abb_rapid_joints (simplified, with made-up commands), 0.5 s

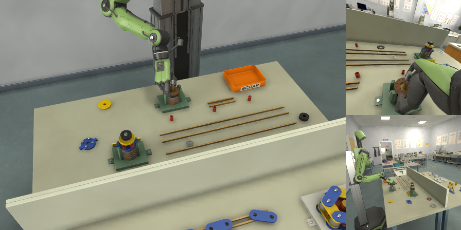R joints -31 34 124 -57 78, 352 -295 870, 24 26 -94, 71 -70 -1, 31, tips 16 16 108, 16 78 109, 6 44 63, -10 42 56. Torso joints 797. Base. Camera 1202 -785 1749, -60 34 -72, 51 86 -1
MoveAbsJ [-31.3,33.5,124.4,-57.3,78.3], v10, fine, tool0;
g_MoveTo 30.6;
Set_thumb [16.2,15.7,107.9];
Set_index [15.7,78.2,108.8];
Set_middle [6.3,44.4,63.5];
Set_ring [-9.9,42.3,56.4];
Set_torso [796.7];
Set_base [0.0,0.0,0.0];

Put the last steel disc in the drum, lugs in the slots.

MoveAbsJ [-31.6,35.6,127.9,-61.0,81.1], v40, fine, tool0;
g_MoveTo 36.2;
Set_thumb [15.4,12.2,112.3];
Set_index [15.0,81.7,114.2];
Set_middle [6.3,43.2,71.0];
Set_ring [-9.9,41.1,61.8];
Set_base [0.1,0.0,0.0];
